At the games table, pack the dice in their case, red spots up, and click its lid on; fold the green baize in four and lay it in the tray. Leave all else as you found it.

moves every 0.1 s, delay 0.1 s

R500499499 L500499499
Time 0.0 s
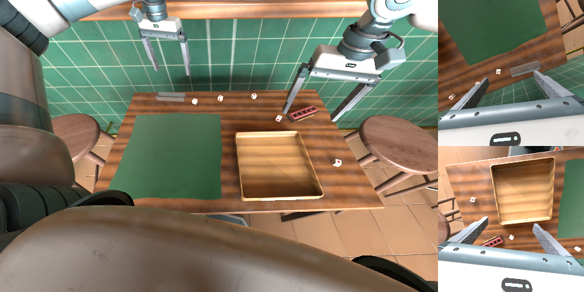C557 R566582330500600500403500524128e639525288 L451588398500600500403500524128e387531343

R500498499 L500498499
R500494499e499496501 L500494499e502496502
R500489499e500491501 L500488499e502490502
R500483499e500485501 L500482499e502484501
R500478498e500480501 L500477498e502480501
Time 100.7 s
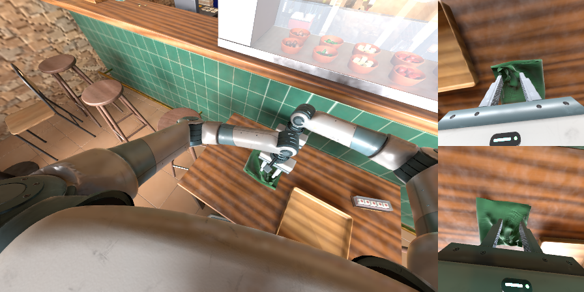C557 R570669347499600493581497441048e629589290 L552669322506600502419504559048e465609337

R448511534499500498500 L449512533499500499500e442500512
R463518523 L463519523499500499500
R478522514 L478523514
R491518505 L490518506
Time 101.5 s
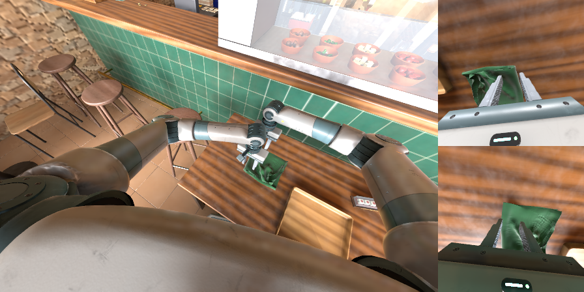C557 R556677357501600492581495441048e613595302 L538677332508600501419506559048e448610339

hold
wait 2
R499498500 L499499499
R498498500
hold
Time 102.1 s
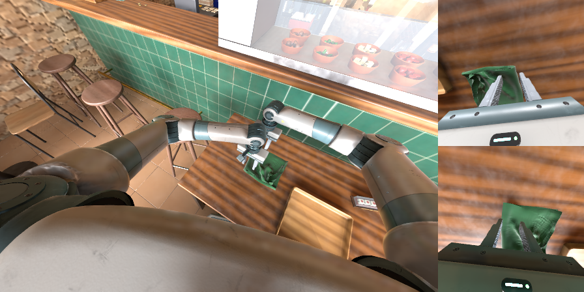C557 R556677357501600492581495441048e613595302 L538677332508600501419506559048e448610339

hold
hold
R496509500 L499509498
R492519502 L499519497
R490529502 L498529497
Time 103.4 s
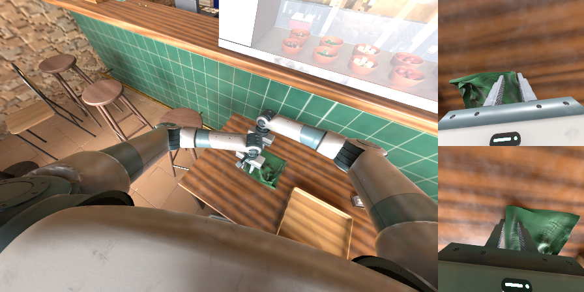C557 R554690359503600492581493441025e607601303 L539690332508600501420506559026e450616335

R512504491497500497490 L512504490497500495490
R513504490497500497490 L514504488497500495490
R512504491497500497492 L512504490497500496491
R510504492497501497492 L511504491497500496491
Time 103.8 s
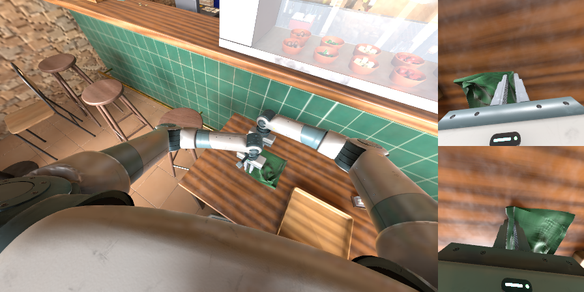C557 R556690357505599491581491442016e608601302 L540690330510599499420509559015e450617334

R508504494498501498494 L506504494498500497494
R506504495498501498494 L504504496498500498494
R506504496498500499494 L503504496499500498494
L501505498499500499495
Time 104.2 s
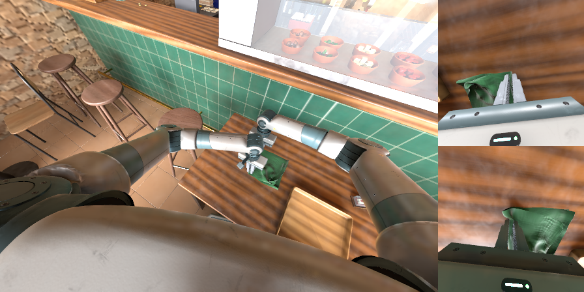C557 R556690357506599490581489442012e608601303 L542690329513599497420512559009e449618334

R505504496 L500505498
R505503496499501498500 L500504498
R505500496 L500501498
R506492495 L501493497e503495504
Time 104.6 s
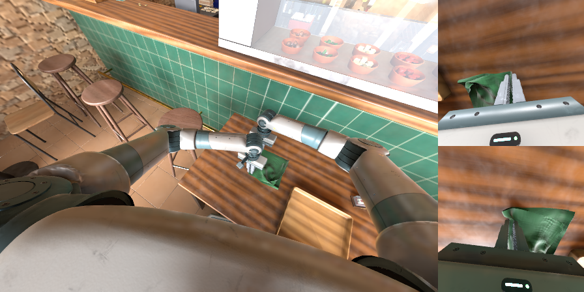C557 R557690356506599489581489442012e608601303 L542690329514599496420513559007e448618334

R508481494 L503482496e506491506
R510467492 L509470492e511487508
R513458489 L513461490
R515457488 L515459487
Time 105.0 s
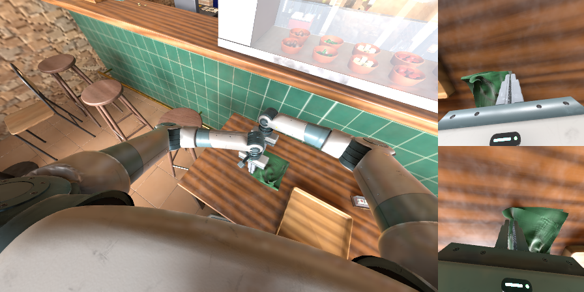C557 R559684354507599489580488442012e612596301 L544684327514599496420513559003e450615336

R514463488 L514463488
R509476492 L510476492
L504488496
R500496498
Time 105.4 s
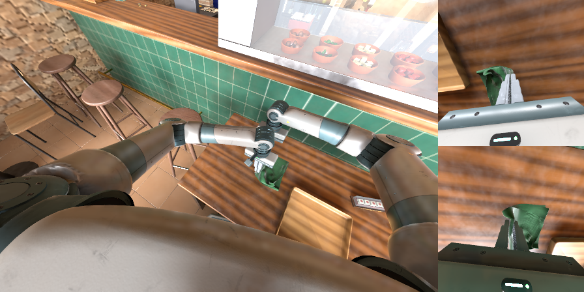C557 R563673351507599489580488442012e618592300 L548673324513599497420513559003e455612338

hold
hold
hold
hold
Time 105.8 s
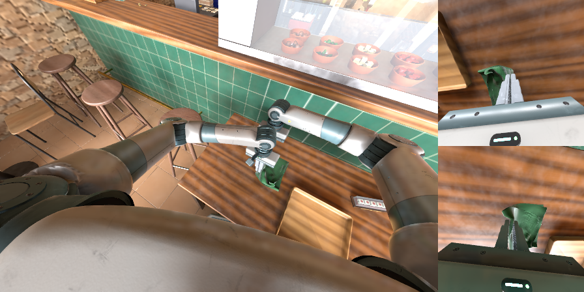C557 R563672351507599488580487442012e618592299 L548672323513599497420513559003e455612337

hold
R502488498501500501500 L501487498501500501500
R504475496502500502500 L504474496502500502500
R508458494502500503500 L508457493503500503500
R510448491502500504500 L510448491503500504500
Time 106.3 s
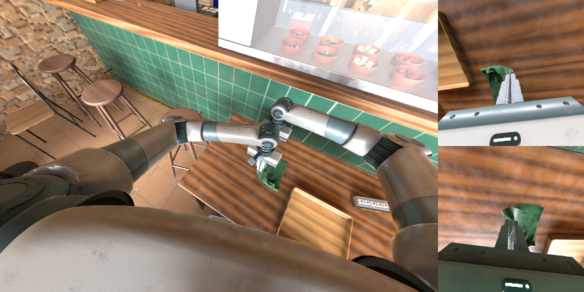C557 R565665350505599490580490441012e622589298 L549665322512599498420510559003e459609339

R511441490503500504500 L512441491503500504500e533460516
R511439490503500505500 L511440491503500505500e533447521
R511440491503500504500 L510440491503500505500e534432524
R510443491502500504500 L511443490503499505500e533426521
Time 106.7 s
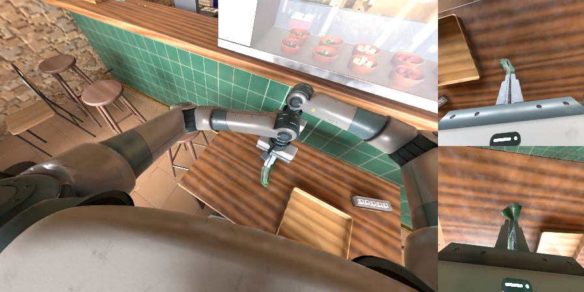C557 R569645347500600494581497441012e631579293 L554645319507600502420504559003e470592345

R508456490501497503500 L511456489502497504500e529442512
R507471488501494502500 L513471485501494502500e527463502
R508487482500487501500 L520487476500487501500e532476494
R510497477500482500500 L528496469500482500500e538486487
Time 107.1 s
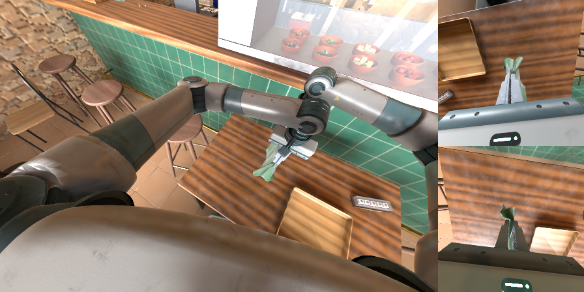C557 R572633343497600496584500446012e637573289 L559633315503600505416500554003e481576347

R509502475500481500500 L529501469500481500500e539494483
R508502478500484500500 L524502473500484500500e530502484
R504501486500490500500 L514501483500489500500e517503490
hold
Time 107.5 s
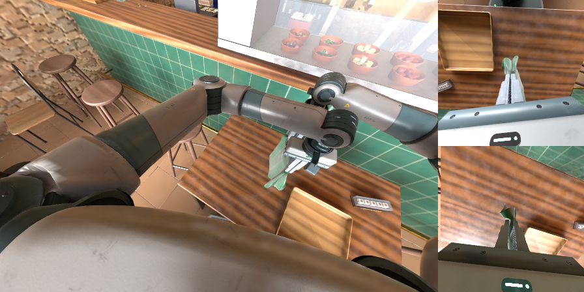C556 R575634336498600496593500464012e640573285 L567634306501600505407499536003e491575342

R498500499499498500500
R498499500 L499500500500500499500
hold
hold
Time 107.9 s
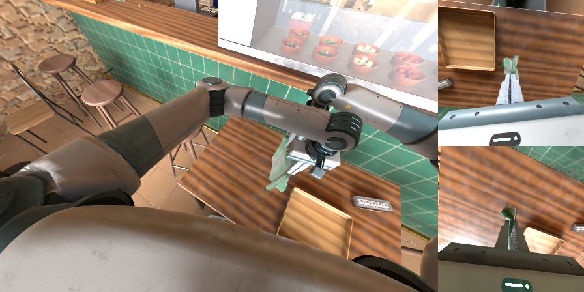C557 R575634336498600495594500466012e641573284 L568634305502600505406500535003e492575341

hold
hold
hold
hold
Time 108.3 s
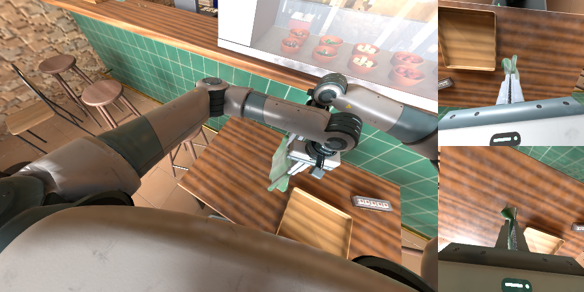C557 R575634336498600495594500466012e641573284 L568634305502600505406500535003e492575342

hold
hold
hold
hold
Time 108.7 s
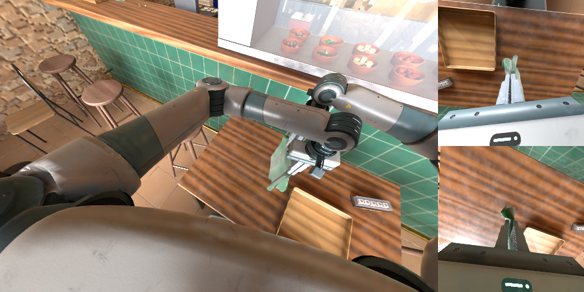C557 R575634336498600495594500466012e641573284 L568634305502600505406500535003e492575342

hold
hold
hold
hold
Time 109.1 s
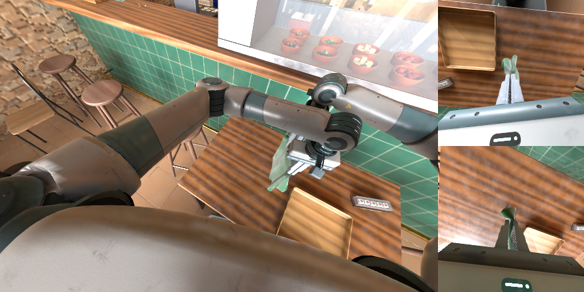C557 R575634336498600495594500466012e641573284 L568634305502600505406500535003e492575342

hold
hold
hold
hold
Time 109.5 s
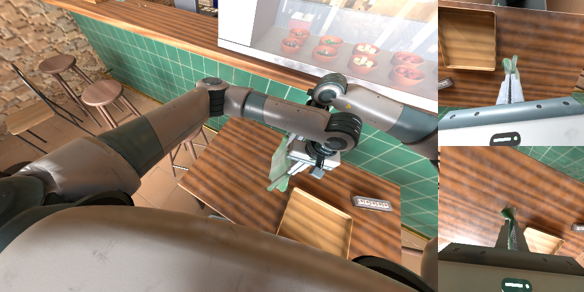C557 R575634336498600495594500466012e641573284 L568634305502600505406500535003e492575342

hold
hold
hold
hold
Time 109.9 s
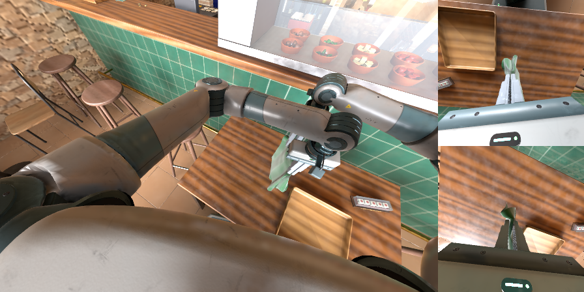C557 R575634336498600495594500466012e641573284 L568634305502600505406500535003e492575342

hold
B499499499
B495494493
B487484481
B478473469
L503498494 B470463458
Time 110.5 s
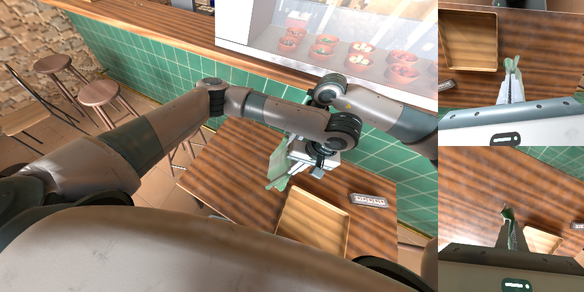C557 R576634334499600494594499466012e643573282 L569634304503600504406501535003e495575339

B465456450
R502499497 B461453445
B460453444
B461454445
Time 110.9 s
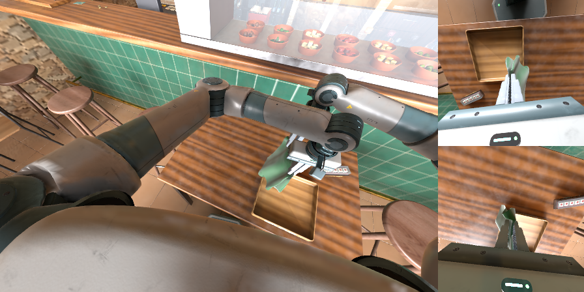C557 R575634335498600495594501466012e643573278 L568634305502600505406500535003e496575339

B465458450
B471465458
B479474468
B487484480
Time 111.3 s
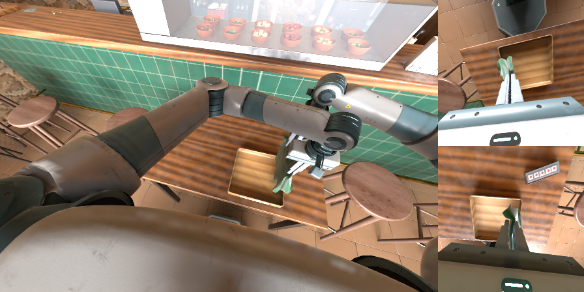C556 R574634336498600495594501465012e640573284 L567634306501600505406499535003e492575342

hold
hold
hold
hold
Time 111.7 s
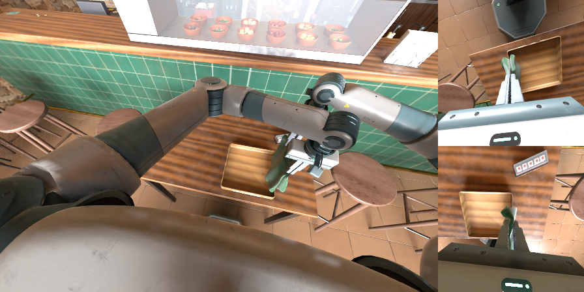C557 R574634336498600495594500466012e640573285 L567634306502600505406500535003e491575342

hold
hold
hold
hold
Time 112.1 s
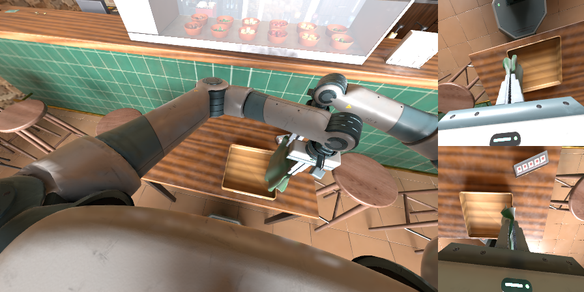C556 R575634336498600495594500466012e640573285 L568634305502600505406500535003e492575342

hold
hold
hold
hold
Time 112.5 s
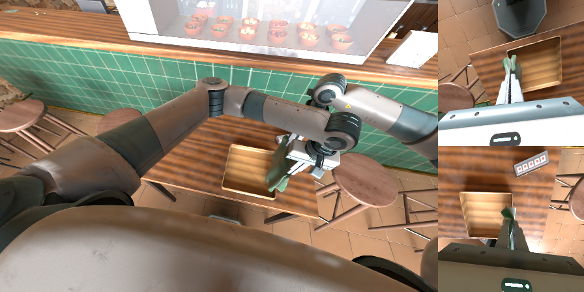C557 R575634336498600495594500466012e641573284 L568634305502600505406500535003e492575341

hold
hold
L498499500
hold
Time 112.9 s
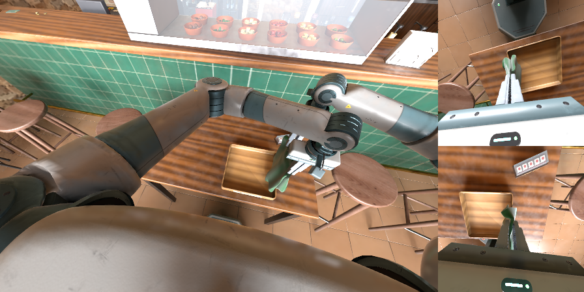C557 R575634336498600495594500466012e640573284 L568634305502600505406500535003e492575342

hold
hold
hold
hold
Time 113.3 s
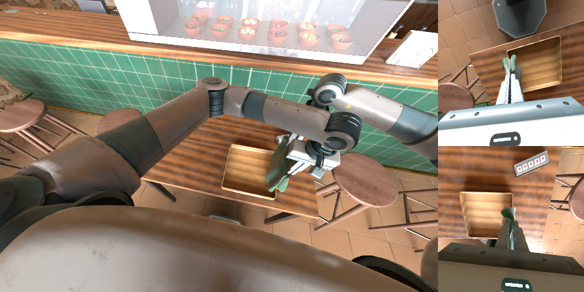C557 R575634336498600495594500466012e640573284 L568634305502600505406500535003e492575342

hold
hold
hold
hold
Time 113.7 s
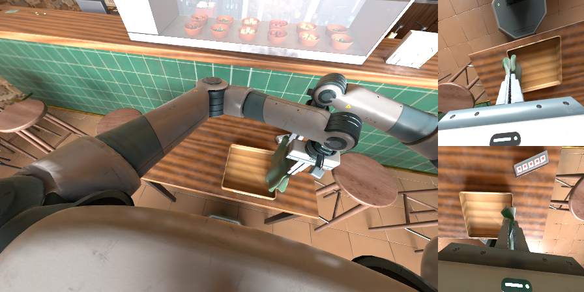C557 R575634336498600495594500466012e640573284 L568634305502600505406500535003e492575342

hold
hold
hold
hold
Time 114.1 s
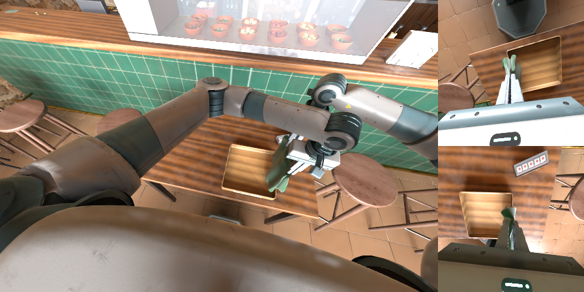C557 R575634336498600495594500466012e640573284 L568634305502600505406500535003e492575342

R492507501 L493507500
R486517502 L486517502
R478527504 L478527504
R473532506 L473532505
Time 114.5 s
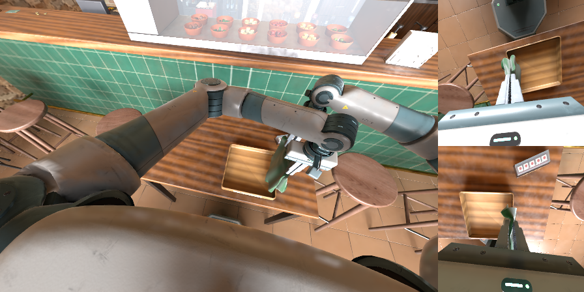C557 R572638336498600495594500466012e638576287 L565638306502600505406500535003e488578343

R469535506 L469535505
R467536506 L467537506
R464537506501500500500 L465538507
R463538507 L463538507
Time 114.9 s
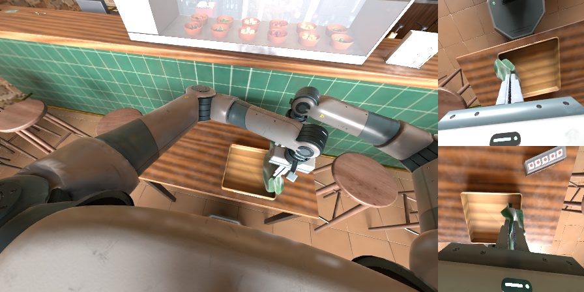C557 R561652339498600494594500466012e630584292 L554652309502600505406500535003e478586345

R462538507 L462538507
R462538508 L462537507e461518504
R462538507 L461538507e461517503
R462537508 L461538507e460516502
